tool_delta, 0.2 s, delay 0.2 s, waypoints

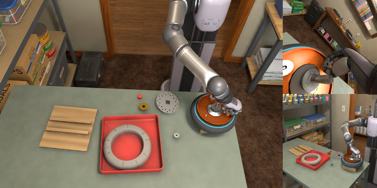R 376 861 520, -1 100 0, 99 1 -17, 17, tips 12 25 104, 21 55 105, 5 55 105, -8 35 48. Base. Camera 984, 0 81 58, 100 0 0

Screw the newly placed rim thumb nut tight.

R501500500499501558486t502517494i498492498m499492497r500500499 B500500500
